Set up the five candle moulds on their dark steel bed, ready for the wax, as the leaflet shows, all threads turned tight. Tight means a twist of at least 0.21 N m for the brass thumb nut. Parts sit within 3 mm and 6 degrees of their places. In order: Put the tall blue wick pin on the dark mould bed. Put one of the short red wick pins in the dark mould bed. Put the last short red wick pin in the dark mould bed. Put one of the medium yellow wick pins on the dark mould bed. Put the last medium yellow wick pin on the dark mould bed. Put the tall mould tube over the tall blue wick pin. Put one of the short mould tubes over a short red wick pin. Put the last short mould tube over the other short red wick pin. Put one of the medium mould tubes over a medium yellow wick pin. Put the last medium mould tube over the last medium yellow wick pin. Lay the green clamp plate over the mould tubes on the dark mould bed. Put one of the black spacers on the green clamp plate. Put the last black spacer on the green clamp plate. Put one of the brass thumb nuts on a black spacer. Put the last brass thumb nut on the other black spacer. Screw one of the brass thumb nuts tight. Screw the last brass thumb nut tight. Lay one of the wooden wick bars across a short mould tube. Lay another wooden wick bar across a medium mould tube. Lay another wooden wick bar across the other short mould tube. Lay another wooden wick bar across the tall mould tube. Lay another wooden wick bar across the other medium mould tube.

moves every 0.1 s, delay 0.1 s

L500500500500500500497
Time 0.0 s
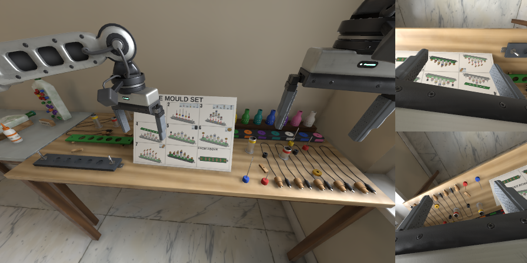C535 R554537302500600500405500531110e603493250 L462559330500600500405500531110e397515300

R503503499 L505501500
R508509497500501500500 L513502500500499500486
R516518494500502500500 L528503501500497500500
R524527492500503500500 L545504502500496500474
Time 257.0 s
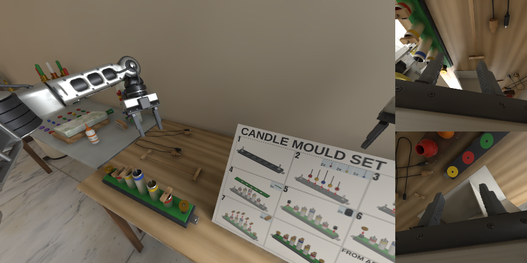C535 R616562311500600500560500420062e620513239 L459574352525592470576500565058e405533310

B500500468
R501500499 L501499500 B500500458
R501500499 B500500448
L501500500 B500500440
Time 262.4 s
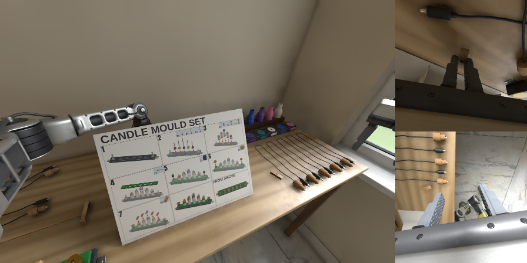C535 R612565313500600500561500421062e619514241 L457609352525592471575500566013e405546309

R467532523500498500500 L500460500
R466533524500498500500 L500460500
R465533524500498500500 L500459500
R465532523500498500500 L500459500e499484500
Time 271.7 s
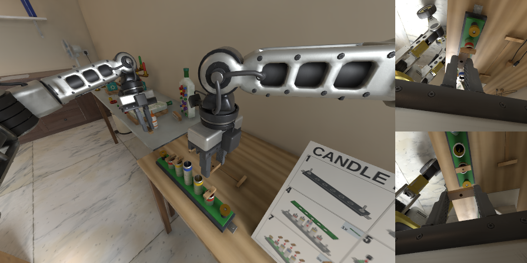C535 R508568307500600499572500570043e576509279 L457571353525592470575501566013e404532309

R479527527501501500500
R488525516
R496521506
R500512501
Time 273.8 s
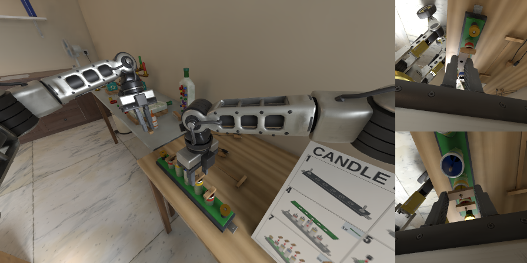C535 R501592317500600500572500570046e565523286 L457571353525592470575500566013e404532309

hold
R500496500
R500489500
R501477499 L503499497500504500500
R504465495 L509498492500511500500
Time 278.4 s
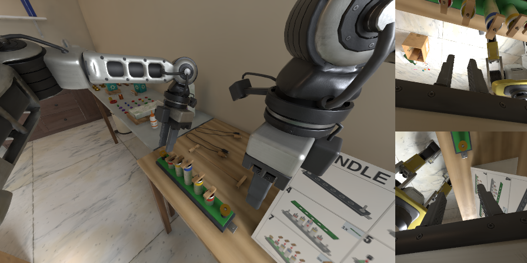C535 R527553283500600500572500570055e596502264 L473570328472592473569500428025e422513315

L471496503
L484498502
L493500502
hold
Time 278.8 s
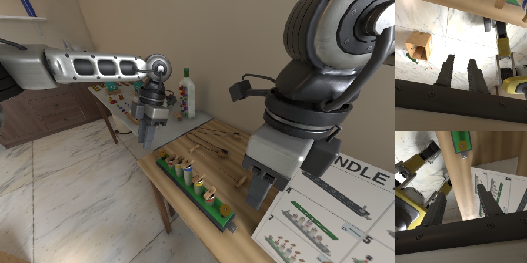C535 R527553283500600500572500570055e596502265 L459568329472592473569500427025e411512310

L500500500
hold
hold
hold
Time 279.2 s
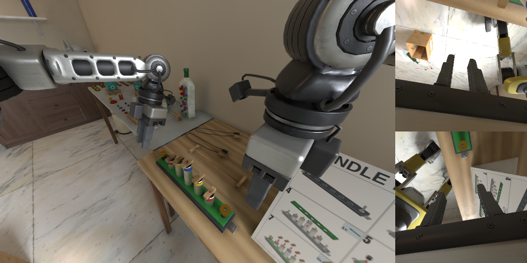C535 R527553283500600500572500570055e596502265 L459568330472592473569500427025e411512309

hold
hold
hold
hold
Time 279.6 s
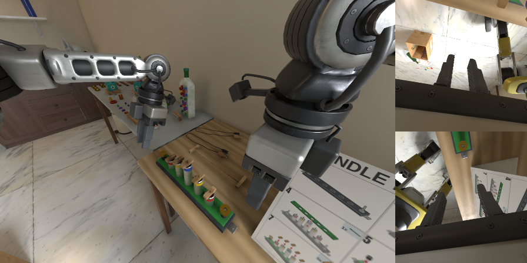C535 R527553283500600500572500570055e596502265 L459568330472592473569500427025e411512309

done
